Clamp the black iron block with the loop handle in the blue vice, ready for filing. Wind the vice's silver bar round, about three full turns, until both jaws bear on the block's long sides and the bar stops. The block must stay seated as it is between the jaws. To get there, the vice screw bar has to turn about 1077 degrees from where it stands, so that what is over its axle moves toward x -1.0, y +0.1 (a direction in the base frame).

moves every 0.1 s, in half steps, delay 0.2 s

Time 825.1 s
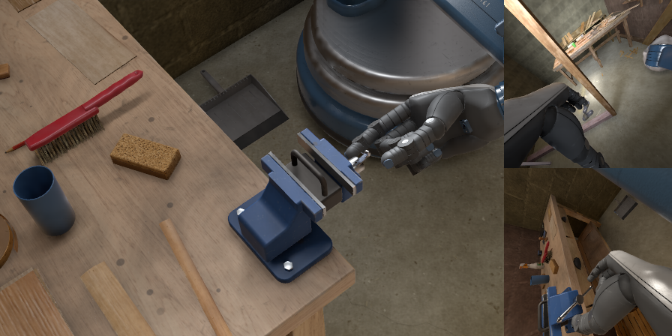C554 R517722409418502443458565563059t521511677i521621678m509562605r486557593l470555585e521673506 L624681503500600500436500577136t521516675i530352677m506351678r482350673l460353646e615683617

R487498493
R476496484502502498500
R472496481502504498500
R474496483502504496500
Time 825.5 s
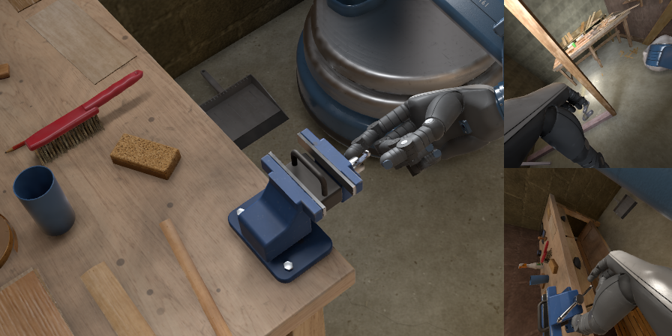C554 R517722408418502443459566563059t521511677i521621678m509562605r486557593l470555585e520673505 L624681503500600500436500577136t521516675i530352677m506351678r482350673l460353646e615683617

R481496488498502496500
R487494491493500495500
R494496499487500489500
R496496502480500484500
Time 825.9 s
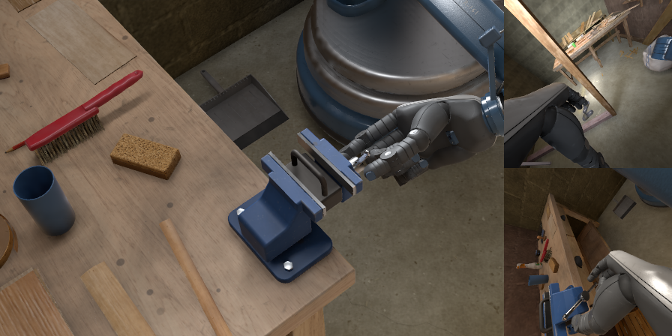C554 R511722404416504445462567564059t521511677i521621678m509562605r486557593l470555585e519671502 L624681503500600500436500577136t521516675i530352677m506351678r482350673l460353646e615683617

R498496504478500484500e489512525
R498496502478500486500
R500496502481498488500t501501499
R500496502485498490500
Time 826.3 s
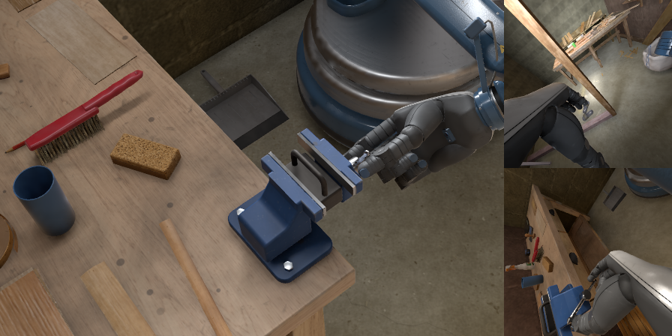C554 R510722403416505445469577555059t520511677i521621678m509562605r486557593l470555585e516673506 L624681503500600501436500577136t521516675i530352677m506351678r482350673l460353646e615683617

R500498500485498490500t505501500
R500498502485500490500t505501500
R500498500485500490500t508501501i497500500
R500498500483500488500t510501501
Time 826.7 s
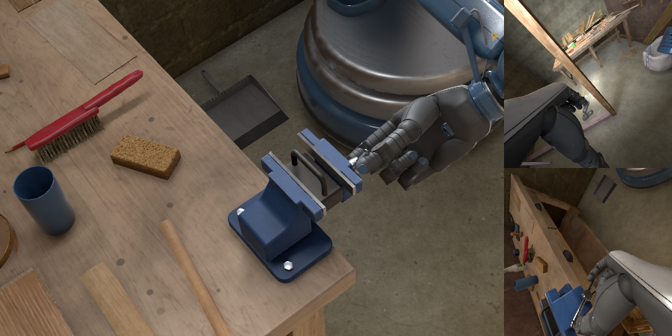C554 R510722403417506444475585546059t516511676i524621678m509562605r486557593l470555585e513675510 L624681503500600501436500577136t521516675i530352677m506351678r482350673l460353646e615683617

R500498500481500488500t511501501i495500500
R500496498478498486500t514501501i495501499
R500496498478498484500t517502501
R500496498476498484500t521501501i493502499
